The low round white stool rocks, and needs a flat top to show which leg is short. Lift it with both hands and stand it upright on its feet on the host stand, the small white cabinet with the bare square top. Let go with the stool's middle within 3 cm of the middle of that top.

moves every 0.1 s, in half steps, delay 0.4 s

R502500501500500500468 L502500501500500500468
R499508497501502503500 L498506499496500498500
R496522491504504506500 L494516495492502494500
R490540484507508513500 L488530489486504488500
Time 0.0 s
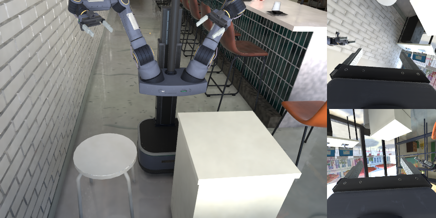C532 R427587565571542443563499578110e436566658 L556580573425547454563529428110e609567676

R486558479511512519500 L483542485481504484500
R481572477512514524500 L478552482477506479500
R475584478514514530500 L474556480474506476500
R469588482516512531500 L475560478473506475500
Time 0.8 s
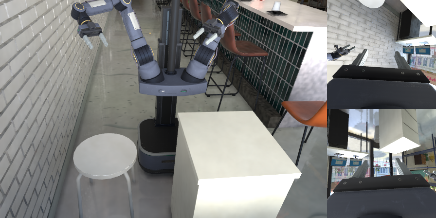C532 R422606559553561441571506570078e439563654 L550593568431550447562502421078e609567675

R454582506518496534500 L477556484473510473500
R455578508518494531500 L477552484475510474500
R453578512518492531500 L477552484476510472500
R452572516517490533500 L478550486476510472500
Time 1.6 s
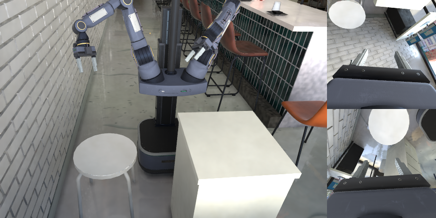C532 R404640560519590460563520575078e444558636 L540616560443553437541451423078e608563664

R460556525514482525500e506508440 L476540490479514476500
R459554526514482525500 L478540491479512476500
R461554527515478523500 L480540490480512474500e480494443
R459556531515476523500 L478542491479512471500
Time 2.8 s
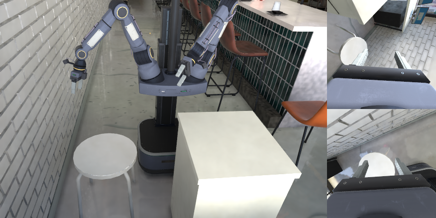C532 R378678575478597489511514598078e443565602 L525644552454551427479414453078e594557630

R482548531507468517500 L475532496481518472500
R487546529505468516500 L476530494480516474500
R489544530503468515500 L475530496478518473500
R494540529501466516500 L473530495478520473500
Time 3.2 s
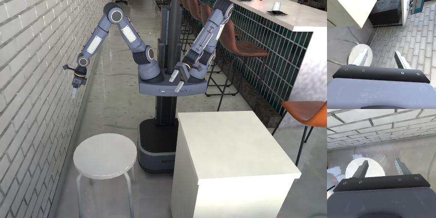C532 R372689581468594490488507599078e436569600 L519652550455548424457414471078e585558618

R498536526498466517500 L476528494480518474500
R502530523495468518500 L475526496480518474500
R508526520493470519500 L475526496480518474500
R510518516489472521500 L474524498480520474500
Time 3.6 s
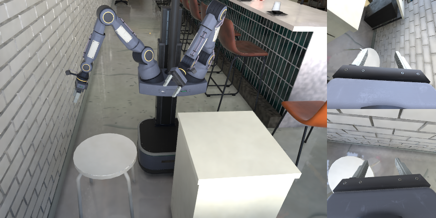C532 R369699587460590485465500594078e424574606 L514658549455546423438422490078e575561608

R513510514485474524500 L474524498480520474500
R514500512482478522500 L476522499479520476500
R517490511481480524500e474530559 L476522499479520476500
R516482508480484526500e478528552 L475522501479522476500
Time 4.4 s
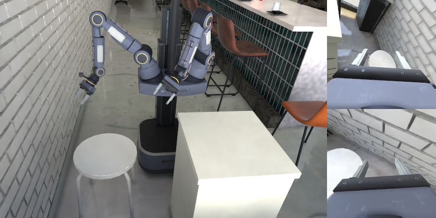C532 R372705594446571455433496574078e406586633 L503669547449541424417453530078e555569598

R506448510476498530500 L479514502480522478500
R503446511476502530500e488522514 L479514502479522480500
R503442513477504531500e487520503 L479512502477524479500
R503444511479504528500e488518501 L479510501477522479500
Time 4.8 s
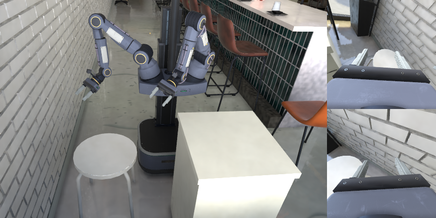C532 R375698595437551441429494571078e403591641 L497673547444538426417474549078e546574596

R500448513481506524500e490516497 L485506503480520483500
R498456513483506520500e491514491 L489506503484516487500
R501466507487504516500 L492504503488512492500
R502478505493504510500 L495502502492508494500
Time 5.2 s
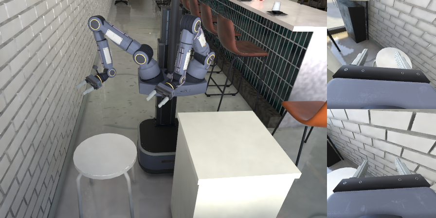C532 R375687597428526436432491572078e401595644 L492676547438536430424495565078e540577596

hold
R501496503
R499498502499500502500
hold
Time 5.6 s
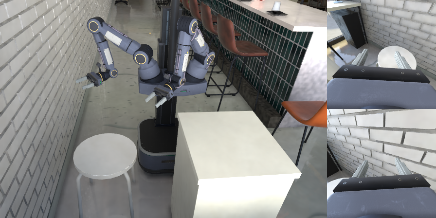C532 R375679598424510436435490576078e400597644 L490677547434534433432509573078e536580596

hold
R502498501
hold
R504496502 L504498502
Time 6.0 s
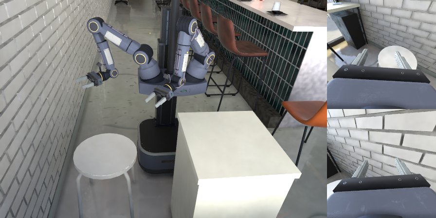C532 R375678599423509437436490576078e400598644 L490677547433534434432510573078e535580596

hold
hold
L502498501
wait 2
R502500501 L502502501
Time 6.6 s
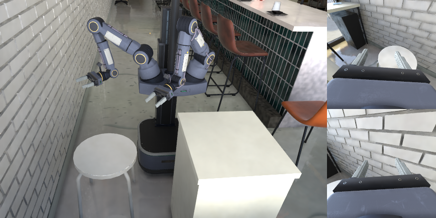C532 R375678599423509437436490576078e400598644 L490677547433534434432510573078e535580596

R502506501e500508500 L502508501e500508500
R502514501e500516500 L502514501e500516500
R502522501e502522501 L501522503e501524503
R502528501e502528501 L501526503e499528502
R502534501e500536500 L502534501e499536502
R502540501e498542499 L502540501e498542499
R502546501e497550501 L502548501e496550495
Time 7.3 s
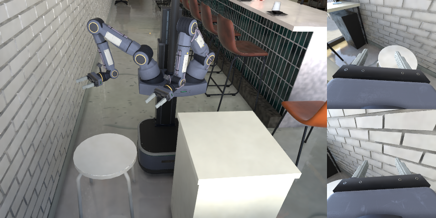C532 R375680599423509437436490576078e400600644 L490679547434534434432510573078e536582596

R500554500e493556501 L502554501e495554493
R500550500e496552500 L500550500e496552495
R502544501e500544500 L500544500e500544500
R504542502e502544501 L502544501e500544500
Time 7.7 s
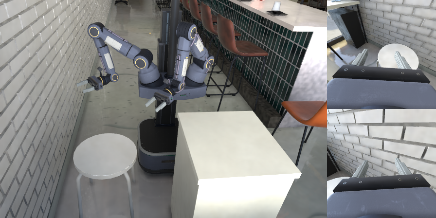C532 R375687599423509437436490576078e399607644 L490686547433534434432510573078e535589596

R502540501e500542500 L502542501e500544500
R502542501e500542500 L501542503e498544499
R502542501e500544500 L501542503e497544501
R502542501e500544500 L502542501e499544502
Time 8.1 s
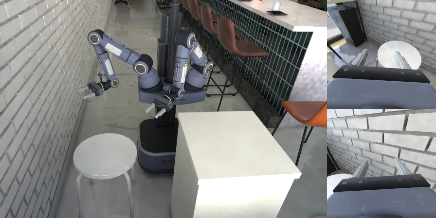C532 R375697599423509437436490576078e399618644 L490697547433534434432510573078e535599595

R501542503e500544500 L502542501e500544500
R501540503e500540500 L502540501e500542500
R502540501e500540500 L502540501e500542500
R500538500e501538498 L502538501e499540502
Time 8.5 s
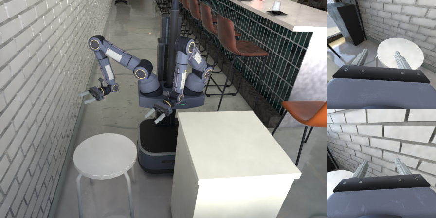C532 R376706599423509437436490576078e399627645 L490706548433534434432510573078e535608595

R500538500e500540500 L502540501e499540502
R502540501e500540500 L500540500e500542500
R502540501e502540501 L500540500e502542501
R502542501e500544500 L502542501e500544500
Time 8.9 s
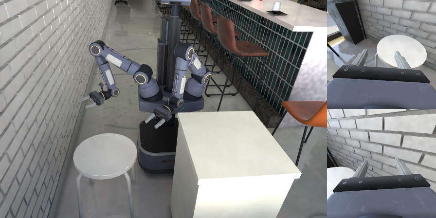C532 R375715599423509437436490576078e399636645 L490715547433534434432510573078e535617595

R502542501e500544500 L501544503e498546499
R502542501e500544500 L501542503e500544500
R502542501e500544500 L502542501e500544500
R500542500e500544500 L502542501e499544502
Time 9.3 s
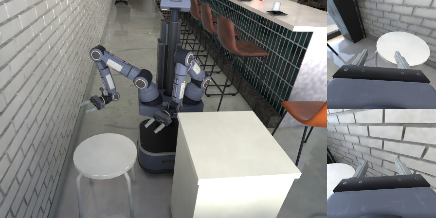C532 R375724599423509437436490576078e399644644 L490723547433534434432510573078e535626595

R500544500e500546500 L500544500e498546499
R502540501e500542500 L500542500e500544500
R501544503e500544500 L502544501e498546499
R501540503e501542498 L502540501e499542502
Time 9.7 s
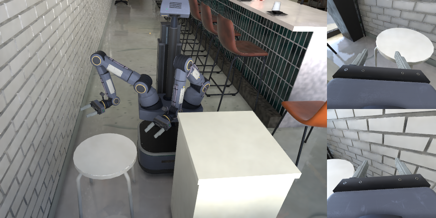C532 R376733599423509437436490576078e399653645 L490732548433534434432510573078e535635595

R500542500e500542500 L502542501e499542502
R502542501e500542500 L502542501e500544500
R502542501e500544500 L502542501e500544500
R502540501e500542500 L500540500e500542500
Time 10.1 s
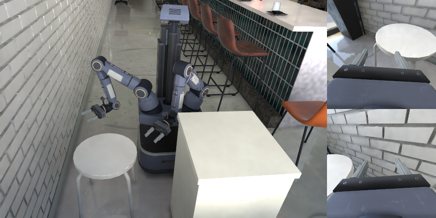C532 R376742599423509437436490576078e399663645 L490742547433534434432510573078e535644595

R500540500e500542500 L500542500e498542499
R500538500e500540500 L499540502e500540500
R502540501e500540500 L502540501e500542500
R502540501e500542500 L502540501e500542500
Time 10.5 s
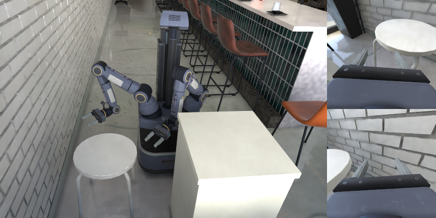C532 R375751599423509437436490576078e399672644 L490750547433534434432510573078e535653595

R502540501e500542500 L502540501e499542502
R500540500e500542500 L500540500e500542500
R500540500e502540501 L500540500e502542501
R500534500e505534498 L502534501e504536505
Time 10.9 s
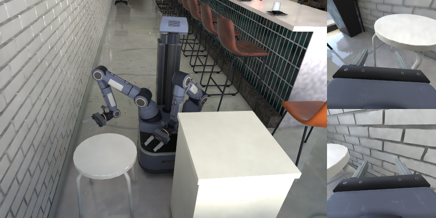C532 R375760599423509437436490576078e399680644 L490759547433534434432510573078e535661595

R502526501e508526497 L502526501e504530509
R502520501e505520498 L502520501e504522506
R501512503e502514501 L499512502e500514500
L499506502e498508499
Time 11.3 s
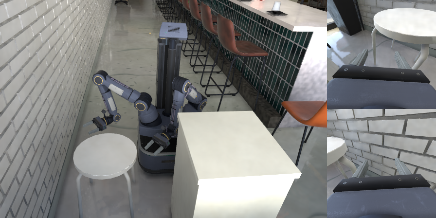C532 R375768599423509437436490576078e399689645 L490768547433534434432510573078e535670595

Le498504499
R500500500
L502500501
hold
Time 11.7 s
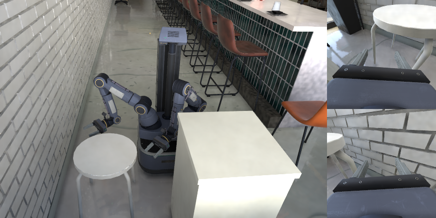C532 R376773599423509437436490576078e400693644 L490772548433534434432510573078e536675596

R501500498 L501500498
R511506492 L495506488
R523514482 L489514474500502500500
R536526469 L479524453
R545534456500502500500 L472528436
R549540444 L465534428
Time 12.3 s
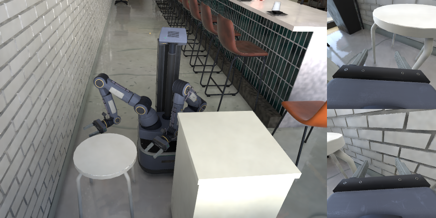C532 R376773599423509437436490576078e400693644 L490772547433534434432510573078e536675596

R543540439500502500500 L462534429500502500500e482548469
R529540434500502500500 L462534429
R513536430500502500500 L461534431500502500500
R495532427 L460534430
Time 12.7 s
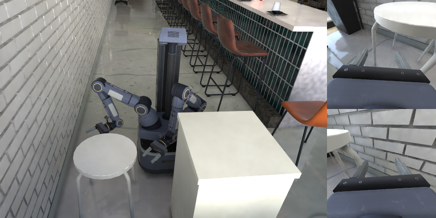C532 R382778592423509437436490577078e395703641 L486777538433534434433510574078e535681591

R478526433e499528468 L457532431500502500500
R468518443 L454532432
R466510456 L453532433
R471504469500500500500 L451530437
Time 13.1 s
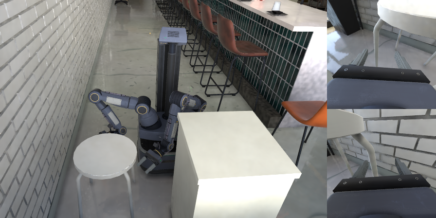C532 R388787579422509438438490577078e390719632 L478784523432534435434510574078e532691585

R479502480 L451528441
R487500491 L456524450
L462518460
L470512471
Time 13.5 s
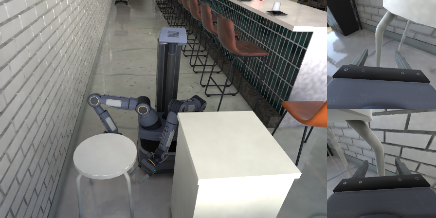C532 R382791567422509438438490578078e390722626 L468792509432535436435510575078e530703579

R502498501 L480510478
L489504490
hold
L499496502
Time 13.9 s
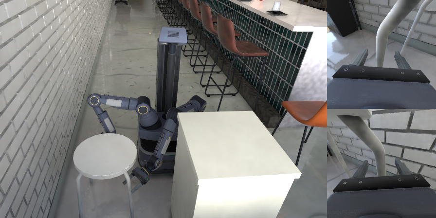C532 R379792564422509438438490578078e390721625 L459797498432535436435510575078e528716576

R502498501500500500460 L500498500499500502460
R502498501500500500460 L500498500499500502460
R500498500500500500460 L502498501500500500460
hold
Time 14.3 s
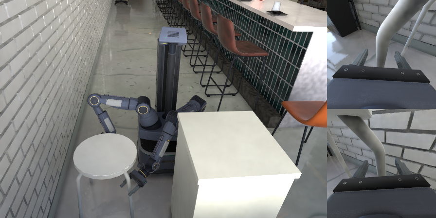C532 R379791564422509438438490578078e390721625 L456799495432535436434510575078e528720575

R500498500499500502460
R502498501499500502460 L499498502500500500460
R502498501500500500462 L500498500500500500460
L500498500500500500462
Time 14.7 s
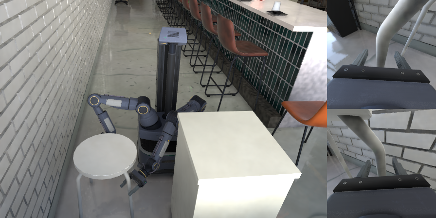C532 R379792564422509439438490578055e390721625 L456799495432534436434510575070e528720575

hold
hold
hold
hold
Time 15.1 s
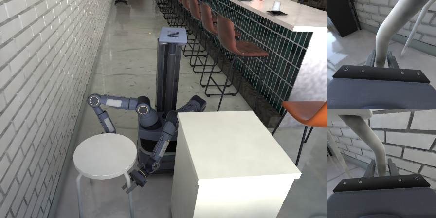C532 R379792564422509438438490578028e390721625 L456799495432534436434510575026e528720575

hold
hold
R498498504
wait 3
R498494504 L501494503
R498486504e500490504 L501488503e491490504
R498476504e498482504 L499478502e492482507
R499464502e500470500 L500464500e495472502
R500456500e501464498 L501452498e499462502
R500448500e501456498 L503444499e499454502
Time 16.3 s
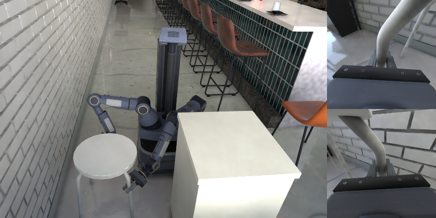C532 R379792564422509438438491578024e390721625 L456799495432535436434509575024e528720575

R499446502e500452500 L502442501e498452504
R499440502e503446499 L500436500e498446504
R499446502e501452498 L502444501e499454502
R500448500e501454498 L503448499e500456500
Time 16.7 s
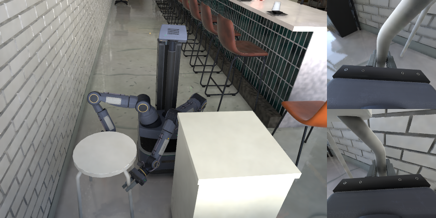C532 R379787564422509438438490578024e390716626 L456794496431535436434508575024e527715575

R502454501e499460497 L503452499e500460500
R502454501e501460498 L502452501e498458499
R501452503e501458498 L502452501e497458501
R499450502e500456500 L502450501e496458503
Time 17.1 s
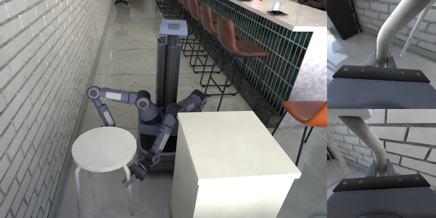C532 R379776564422509438438491578024e390706626 L456784496432535436434509575024e527705576

R499452502e501458498 L502452501496500498500e497458501
R502452501e499456497 L504450502e497456501
R501450503e499456497 L504450502e497456501
R502446501e501450498 L502448501e496454503
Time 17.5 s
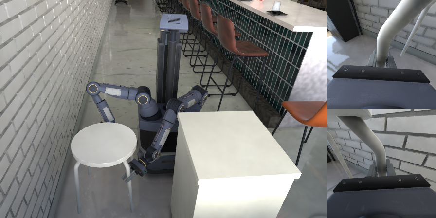C532 R379768564422509438438491578024e390698626 L456775495431535436434509575024e528696575

R499444502e501448498 L502444501e496452503
R502450501e501454498 L502448501e496454503
R501450503e501456498 L502450501e496456503
R501448503e501454498 L502448501e496454503
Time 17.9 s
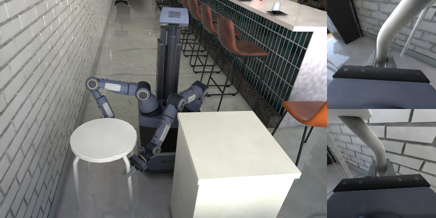C532 R379759564422509438438491578024e390689626 L456766495431534436434509575024e528687575

R499448502e501452498 L502448501e495454504
R500452500e501456498 L502450501e495456504
R501452503e501456498 L504452502e496458503
R501450503e501456498 L504450502e496456503
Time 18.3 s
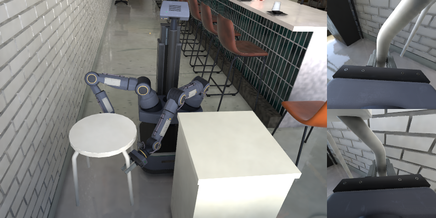C532 R379750564422509439438491578024e390679626 L456757495431534436434509575024e528678575

R501450503e501456498 L504450502e496456503
R501452503e501456498 L502452501e496458503
R501454503e501458498 L502454501e497460501
R502452501e499456497 L502452501e496458503
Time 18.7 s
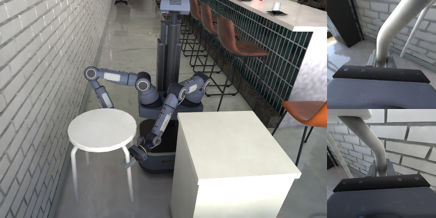C532 R379741564422509438438491578024e390670626 L456748495431534436434509575024e528669575

R502448501e501454498 L504448502e496454503
R501450503e501454498 L504450502e496456503
R501452503e501456498 L502452501e496458503
R501452503e499456497 L502452501e494458504
